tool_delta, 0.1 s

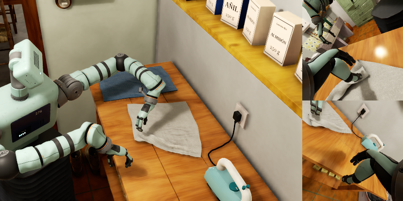R -91 970 901, 0 100 0, 99 0 11, 46, tips 13 10 105, 18 69 105, 4 68 105. L -5 1005 1175, 0 100 0, 45 0 90, 36, tips 13 -15 105, 18 -64 105, 4 -64 105. Camera 1924, 2 59 81, 100 -4 0

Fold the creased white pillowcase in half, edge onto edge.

R500500500500500500499t500499500i500500500m500500500 L498500521500500506504t500502500i500498500m500498500
